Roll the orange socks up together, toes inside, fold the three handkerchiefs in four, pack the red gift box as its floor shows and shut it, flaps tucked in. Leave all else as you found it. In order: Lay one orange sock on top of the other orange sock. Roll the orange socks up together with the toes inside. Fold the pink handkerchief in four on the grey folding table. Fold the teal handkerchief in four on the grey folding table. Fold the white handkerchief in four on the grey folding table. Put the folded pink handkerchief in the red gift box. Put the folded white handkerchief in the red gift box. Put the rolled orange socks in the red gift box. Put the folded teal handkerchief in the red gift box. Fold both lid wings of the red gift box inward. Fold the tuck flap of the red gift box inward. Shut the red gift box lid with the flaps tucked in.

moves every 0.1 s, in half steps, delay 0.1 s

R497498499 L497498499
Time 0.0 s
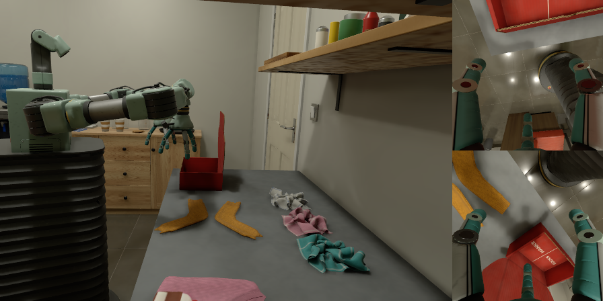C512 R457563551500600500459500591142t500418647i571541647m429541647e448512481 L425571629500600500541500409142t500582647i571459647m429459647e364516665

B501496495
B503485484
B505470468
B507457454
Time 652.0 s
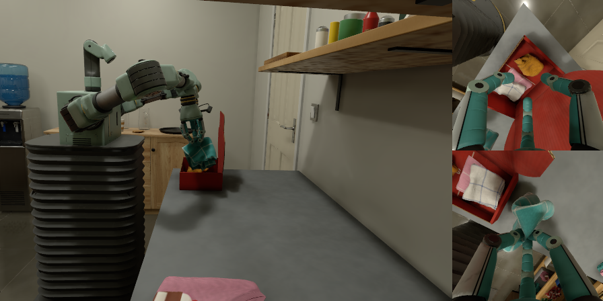C512 R472553549520598502511500401000t500486647i506502648m496502648e439494480 L462559628506600506527493596052t500534646i529483647m470483646e430503688

L505498469 B498511500
L505498469 B498511500
L505498469 B498510500
L504498471 B498510500
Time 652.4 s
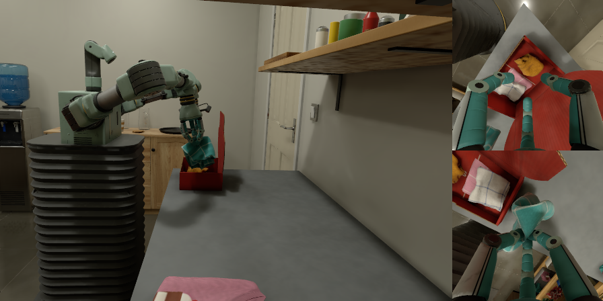C512 R471553553520598502511500401000t500486647i506502648m496502648e438494485 L462559628506600506527493596052t500534646i529483647m470483646e431503689

L503498474 B499510500
L503498474 B499509500
L504498476 B499509500
L504498476 B498508500
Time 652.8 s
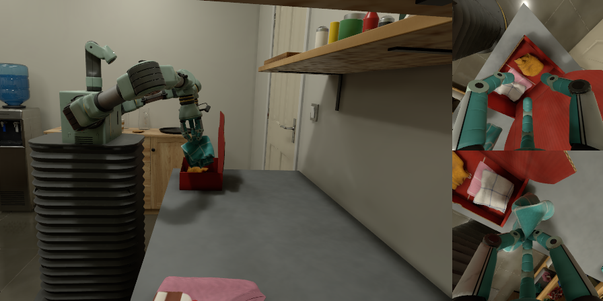C512 R470553558520598502511499401000t500486647i506502648m496502648e437494489 L463559628506600506527493596052t500534646i529483647m470483646e433503689

L502496477 B498508500
L501496479 B499507500
L502496481 B499507500
L503498483 B499506500
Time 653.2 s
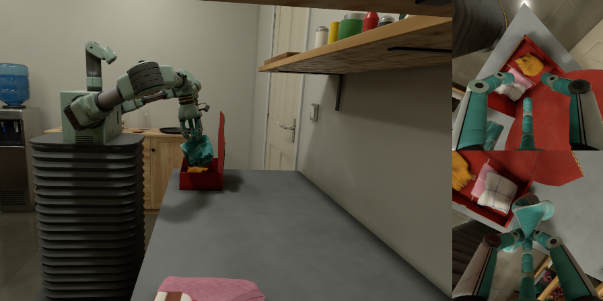C512 R469553561521598502511500401000t500486647i506502648m496502648e436494492 L462559627506600506527493596052t500534646i529483647m470483646e434502689

L501498484 B499506500
L499498485 B499505500
L500498487 B499505500
L501498488 B499504500
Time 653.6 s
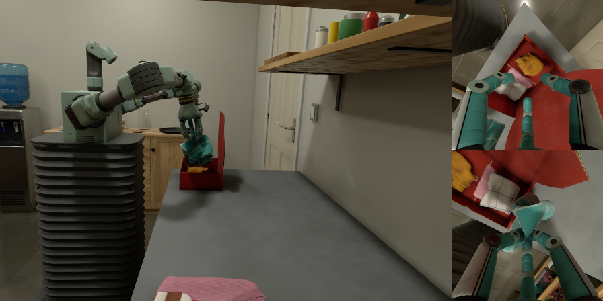C512 R468553563520598502511500401000t500486647i506502648m496502648e436494495 L462559627506600506527493596052t500534646i529483647m470483646e434502689

L502498490 B500504500
L500498491 B500503500
L500498491 B500503500
hold
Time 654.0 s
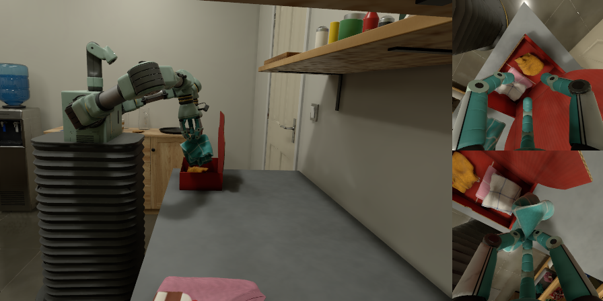C512 R468553565520598502511500401000t500486647i506502648m496502648e436494496 L463559627506600506527493596052t500534646i529483647m470483646e435502689

L497496495 B499502500
hold
L496498497
L497498499
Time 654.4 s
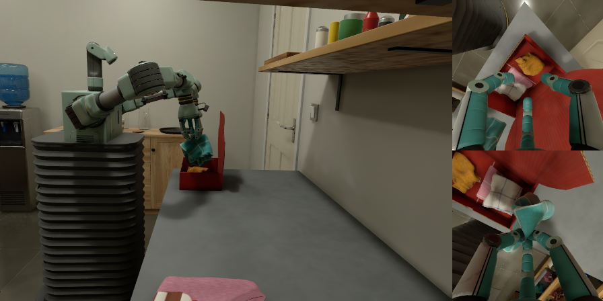C512 R468553565520598502511500401000t500486647i506502648m496502648e435494497 L462559627506600506527493596052t500534646i529483647m470483646e435502689

hold
hold
hold
hold
hold
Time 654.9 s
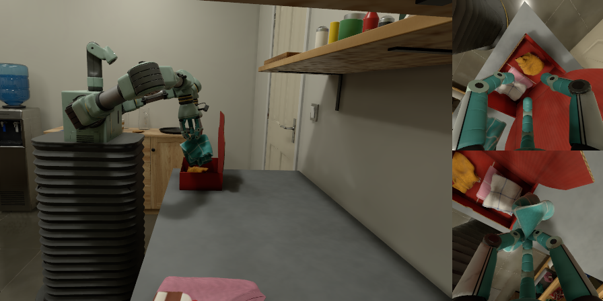C512 R468553565520598502511500401000t500486647i506502648m496502648e435494497 L463559627506600506527493596052t500534646i529483647m470483646e435502689

hold
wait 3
R499498507 L497496504
R502498514 L497496508500502500500
R505498524 L497494512500504500500
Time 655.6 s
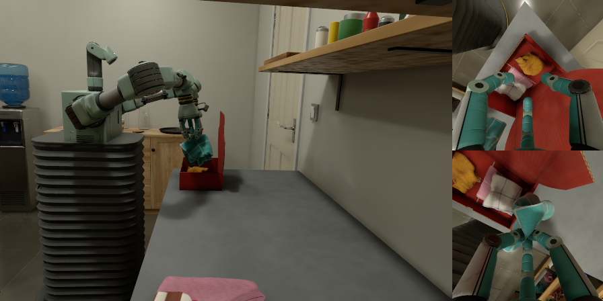C512 R468553565520598502511500401000t500486647i506502648m496502648e435494497 L462559627506600506527493596052t500534646i529483647m470483646e435502689

R509498533 L498494519500506500500
R511500541 L498490523499508498500
R511502548500502500500 L496488529499510498500
R512504550 L496486535499512498500
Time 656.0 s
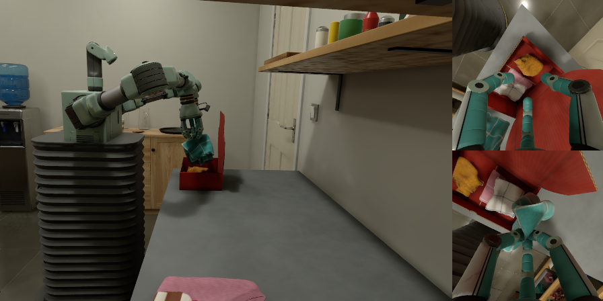C512 R469553570520598502511500401000t500486647i506502648m496502648e438494501 L462558629506600506529493595052t500534646i529483647m470483646e434502691

R512506550501502502500 L498484538497514499500
R512508550 L498482543496518497500
R513514547501502502500 L499480545496520497500
R511522541501502502500 L497480546496522495500
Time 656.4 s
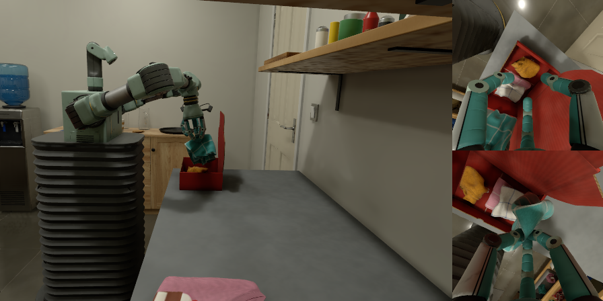C512 R471554577520598502510500400000t500486647i506502648m496502648e441494508 L463556634507600504536493593052t500534646i529483647m470483646e431501696

R508530536501502502500 L498480543496524495500
R507536530501504502500 L499480540493524494500
R507542523 L501480539493524494500
R505546515499502503500 L501480539493524494500
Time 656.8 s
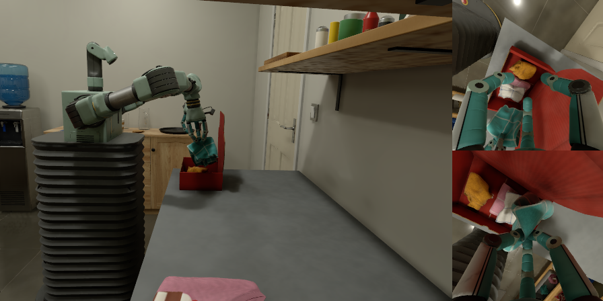C512 R473558583519598502509500400000t500486647i506502648m496502648e445497514 L463554641509600501546495589052t500534646i529483647m470483646e426500704

R502548508 L501480539491524495500
R501550502498500501500 L501482539491524495500
R499550498496500500500 L501482539489524496500
R498550496 L503482539489524496500
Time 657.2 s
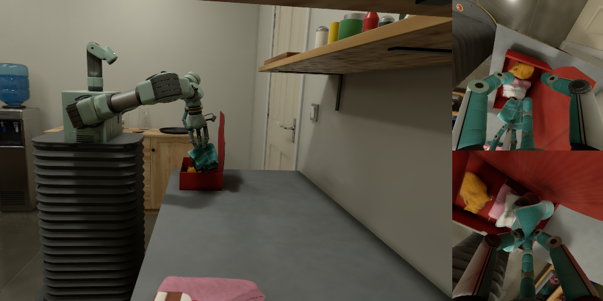C512 R474566585517598501508500400000t500486647i506502648m496502648e447501517 L463551647512599495558497581052t500534646i529483647m470483646e420501710

R499550498496500500500 L504482538489526494500
R498548501 L504482538489528494500
R497546508 L507480539488532493500
R497544512 L507480539489532492500
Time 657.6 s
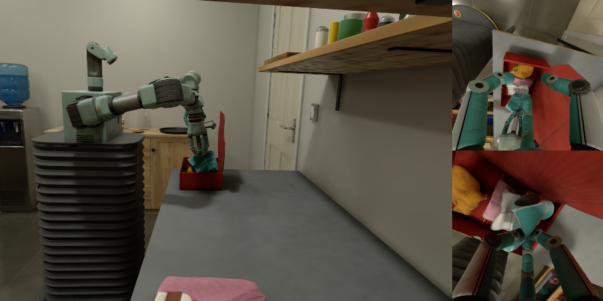C512 R474573585517599499508497400000t500486647i506502648m496502648e449506518 L464549653513598488567500574052t500534646i529483647m470483646e415503716

R495544518 L508482536489532492500
R497542521 L507484534491530491500
R495542527502500499500 L507484530491528491500
R496540529 L507486525491524491500
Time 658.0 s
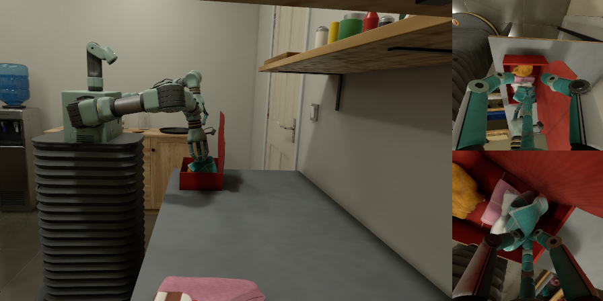C512 R474581588517599498508497400000t500486647i506502648m496502648e451510521 L466546659514597479580501560052t500534646i529483647m470483646e410505721

R496540529504500498500 L508486523491522491500
R496540529 L508486521491522491500
R494540529 L507486519491522491500
R496538529504500498500 L507488519492520493500
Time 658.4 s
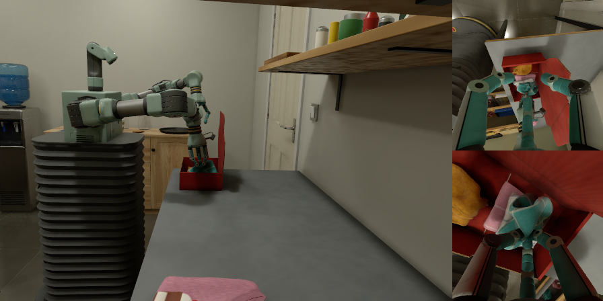C512 R474588593517598499507498400000t500486647i506502648m496502648e453515525 L467544663516595472587500549052t500534646i529483647m470483646e407507724

R497534526 L508490516492518493500
R496528520503500501500 L506490513493516494500
R498520514 L504492509494512496500
R497512508
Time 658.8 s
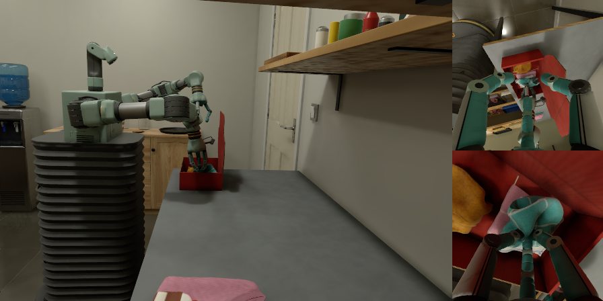C512 R474594597518598501507499400000t500486647i506502648m496502648e454519529 L469543666516593466592498540052t500534646i529483647m470483646e405508726

R497506504
hold
hold
hold
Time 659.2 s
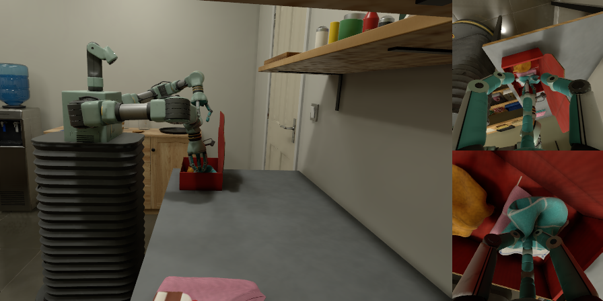C512 R473596598517599501508500400000t500486647i506502648m496502648e454521530 L469542667516592464593498537052t500534646i529483647m470483646e405508726

R496490497
R497480495
R498466492502500499500
R497456488
R498446486
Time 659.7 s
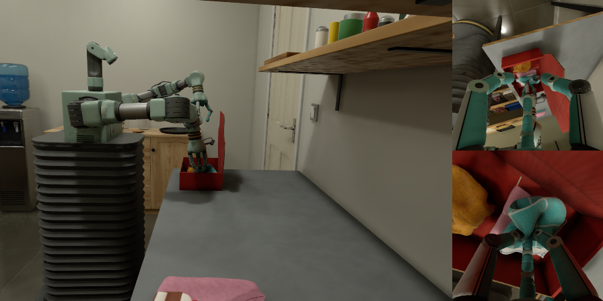C512 R473594598517599501508500400000t500486647i506502648m496502648e454519529 L469542667516592464593498537052t500534646i529483647m470483646e405508726

R496438482
R497434479
R497434479
R495434480
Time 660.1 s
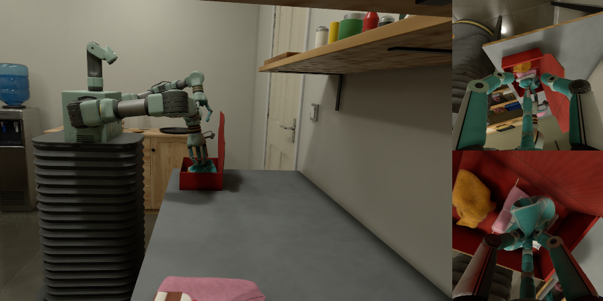C512 R473587596518598502507500400000t500486647i506502648m496502648e453514526 L469542667516592464593498537052t500534646i529483647m470483646e405508726

R495434480
R496434478
R496434478
R496434473
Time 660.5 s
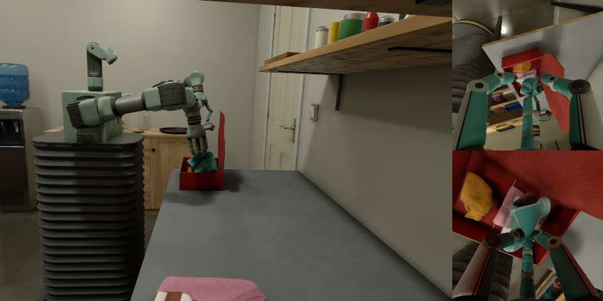C512 R473577593518598502508500400000t500486647i506502648m496502648e451507523 L469542667516592464593498537052t500534646i529483647m470483646e405508726

R496436469
R497442461
R497448455
R498456448
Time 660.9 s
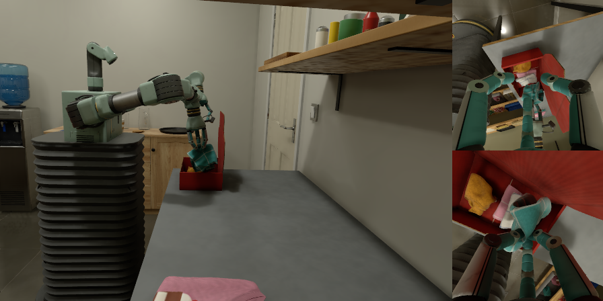C512 R473566589518598502508500400000t500486647i506502648m496502648e448501519 L469542667516592464593498537052t500534646i529483647m470483646e405508726

R500464443
R500470438
R501478436
R502488435
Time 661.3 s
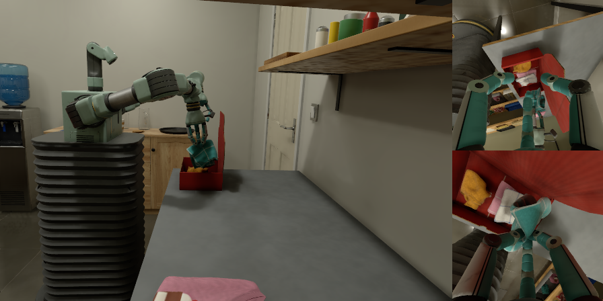C512 R473560580518598502508500400000t500486647i506502648m496502648e444498511 L469542667516592464593498537052t500534646i529483647m470483646e405508726

R502500435
R502514437
R501528442
R501542455
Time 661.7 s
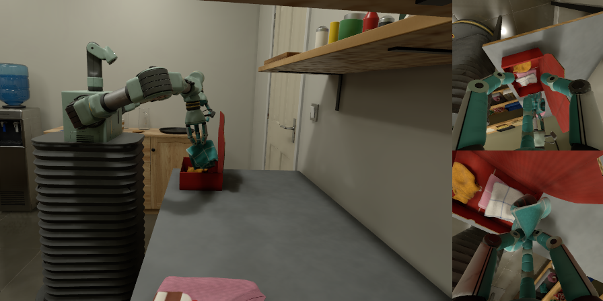C512 R473559572518598502508500400000t500486647i506502648m496502648e440498503 L469542667516592464593498537052t500534646i529483647m470483646e405508726

R499552470
R499558483
R498560492
R497560504
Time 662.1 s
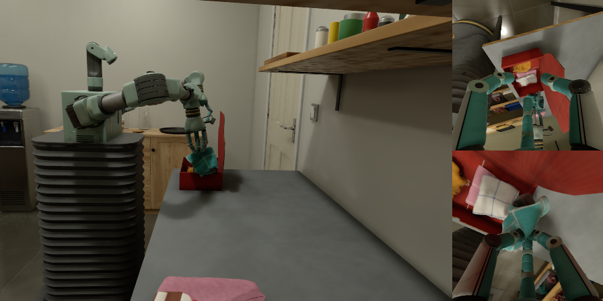C512 R474566565518598502508500400000t500486647i506502648m496502648e439503498 L469542667516592464593498537052t500534646i529483647m470483646e405508726

R497556517
R497548532
R497540546
R495530555
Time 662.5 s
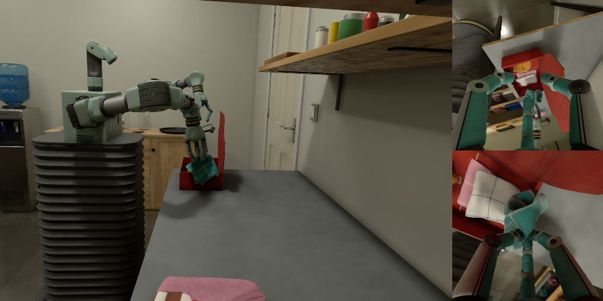C512 R474576567517598501508500400000t500486647i506502648m496502648e442508500 L469542667516592464593498537052t500534646i529483647m470483646e405508726

R494526558
R494520558
R494516554
R496510544
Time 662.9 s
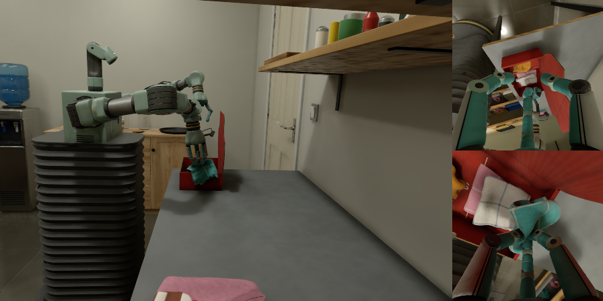C512 R473581576517598501507500400000t500486647i506502648m496502648e446511507 L469542667516592464593498537052t500534646i529483647m470483646e405508726

R496506535
R497502521
hold
hold
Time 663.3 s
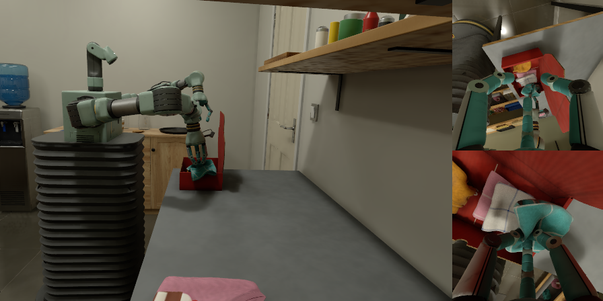C512 R473583582517598501508500400000t500486647i506502648m496502648e449512513 L469542667516592464593498537052t500534646i529483647m470483646e405508726

hold
hold
hold
hold
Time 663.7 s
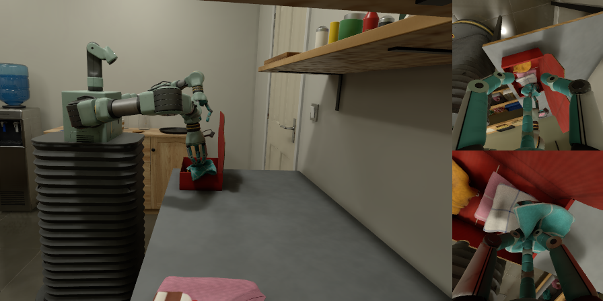C512 R473583582518598502508500400000t500486647i506502648m496502648e449512514 L469542667516592464593498537052t500534646i529483647m470483646e405508726

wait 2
R496500502
R497500508
R496504515
R497506521
R497510526
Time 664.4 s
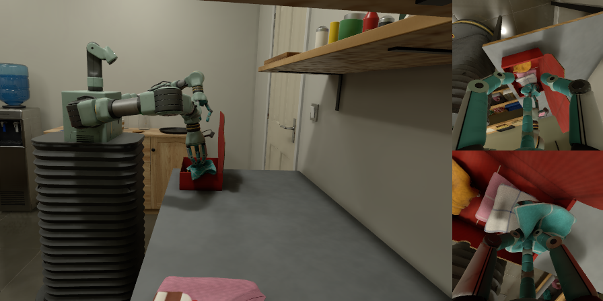C512 R473583583517598502508500400000t500486647i506502648m496502648e449512515 L469542667516592464593498537052t500534646i529483647m470483646e405508726

R497512530
R496514533
R496516533
R495518531
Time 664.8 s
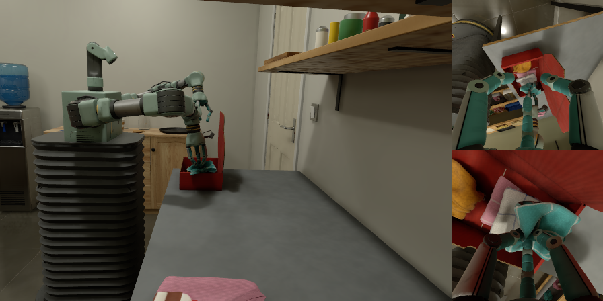C512 R473585588517598501507500400000t500486647i506502648m496502648e451514519 L469542667516592464593498537052t500534646i529483647m470483646e405508726

R496520529
R498520528
R497522526
R497524526
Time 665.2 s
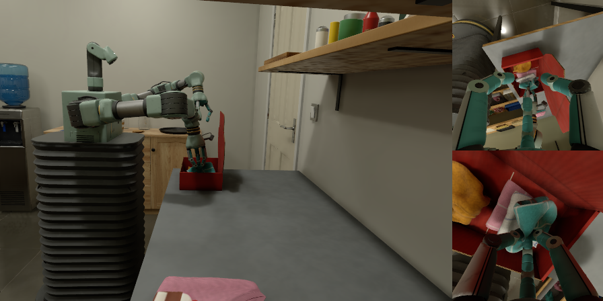C512 R472588593517598501507500400000t500486647i506502648m496502648e453516524 L469542667516592464593498537052t500534646i529483647m470483646e405508726

R496526524
R497524521
R496522520
R498518514
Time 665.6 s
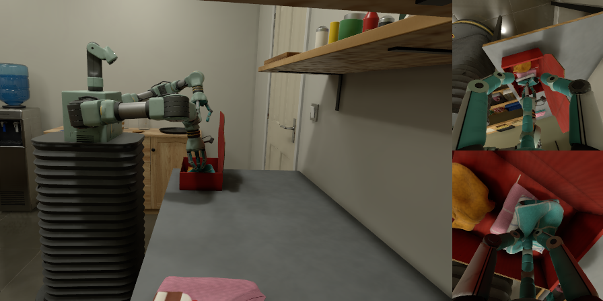C512 R472593597517598501508500400000t500486647i506502648m496502648e454519528 L469542667516592464593498537052t500534646i529483647m470483646e405508726

R496514511
R498508505
hold
hold
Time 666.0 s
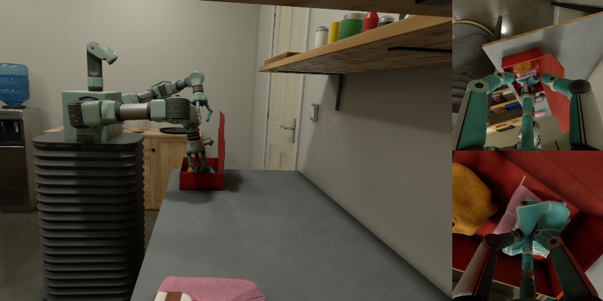C512 R472595600517598501508500400000t500486647i506502648m496502648e454521530 L469542667516592464593498537052t500534646i529483647m470483646e405508726

hold
R497502499
R498504501
R498508501
R498508501
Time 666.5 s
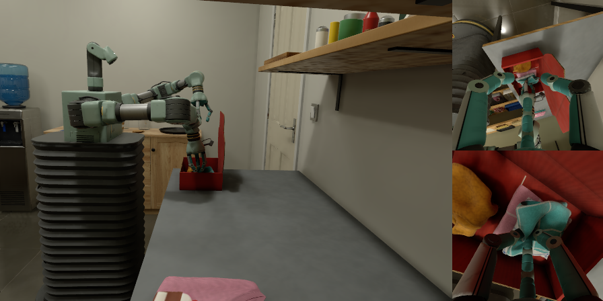C512 R472596600517598502508500400000t500486647i506502648m496502648e455521531 L469542667516592464593498537052t500534646i529483647m470483646e405508726

R497506499
hold
hold
hold
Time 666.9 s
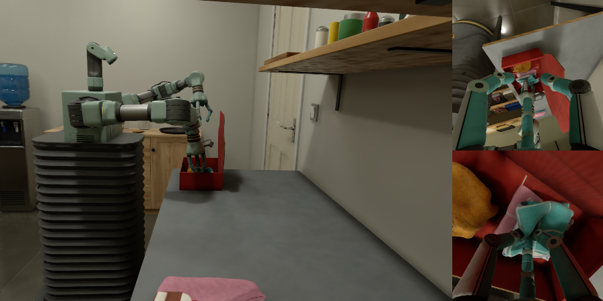C512 R472597600517598502507500400000t500486647i506502648m496502648e455522531 L469542667516592464593498537052t500534646i529483647m470483646e405508726

Rt500511494i483492488m516491488
Rt500495498i504504500m496503500
Rt500493500
Rt500491501i502503500m496503500
Rt500488502m498502499
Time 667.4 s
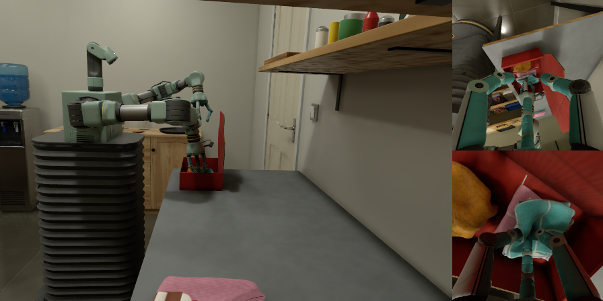C512 R472597600517598502508500400008t500481646i509504647m493504647e455522531 L469542667516592464593498537052t500534646i529483647m470483646e405508726

Rt500489501i500500499
Rt500489501
Rt500488501
Rt500488500
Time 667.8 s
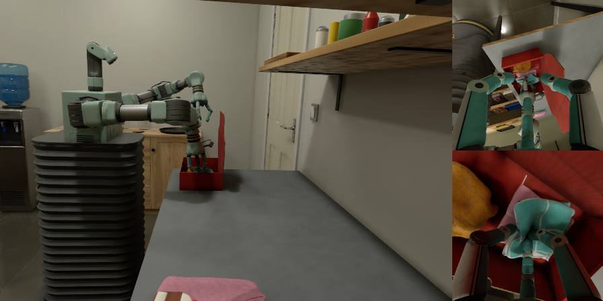C512 R472597600517598502508500400018t500469648i509505647m492505646e455522531 L469542667516592464593498537052t500534646i529483647m470483646e405508726

Rt500489500
R499498498498500501500t500489499
Rt500488499
Rt500489498
